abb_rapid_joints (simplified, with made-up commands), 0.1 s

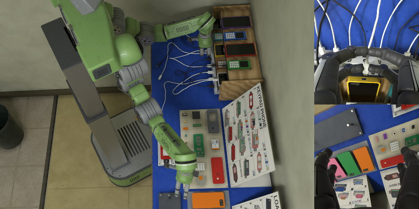R joints 88 -19 80 54 65 -153 -68, 98 -601 1007, 0 0 -100, 70 71 0, 126, tips 18 -74 147, 18 74 147, -18 74 147, -18 -74 147. L joints -23 27 10 68 132 131 41, 555 -8 903, 1 -1 -100, 41 91 0, 0, tips 18 8 129, 18 -3 130, -18 -12 130, -18 10 129. Torso joints 785. Base. Camera -124 -968 2527, 17 44 -88, 88 -47 -6
T_ROB_R: MoveAbsJ [87.7,-19.1,80.3,53.8,64.8,-153.4,-68.2], v10, fine, tool0;
T_ROB_R: g_MoveTo 126.1;
T_ROB_R: Set_thumb [18.4,-73.9,146.7];
T_ROB_R: Set_index [18.4,73.7,146.7];
T_ROB_R: Set_middle [-18.4,73.7,146.7];
T_ROB_R: Set_ring [-18.4,-73.7,146.7];
T_ROB_L: MoveAbsJ [-23.4,27.3,10.2,67.9,132.0,131.5,41.0], v10, fine, tool0;
T_ROB_L: g_MoveTo 0.0;
T_ROB_L: Set_thumb [18.0,8.1,129.3];
T_ROB_L: Set_index [18.4,-2.7,130.1];
T_ROB_L: Set_middle [-18.4,-11.8,129.5];
T_ROB_L: Set_ring [-18.4,10.3,129.1];
Set_torso [784.6];
Set_base [0.0,0.0,0.0];

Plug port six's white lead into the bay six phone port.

T_ROB_R: MoveAbsJ [87.6,-19.0,80.2,53.8,64.8,-153.4,-68.3], v10, fine, tool0;
T_ROB_R: Set_index [18.4,73.6,146.7];
T_ROB_R: Set_middle [-18.4,73.6,146.7];
T_ROB_R: Set_ring [-18.4,-73.6,146.7];
T_ROB_L: MoveAbsJ [-23.5,29.9,9.3,64.8,131.9,132.0,41.4], v150, fine, tool0;
T_ROB_L: Set_thumb [18.2,-2.1,122.2];
T_ROB_L: Set_index [18.4,15.5,116.3];
T_ROB_L: Set_middle [-18.4,5.9,119.1];
T_ROB_L: Set_ring [-18.4,-7.4,118.3];
Set_base [0.1,-0.1,0.0];
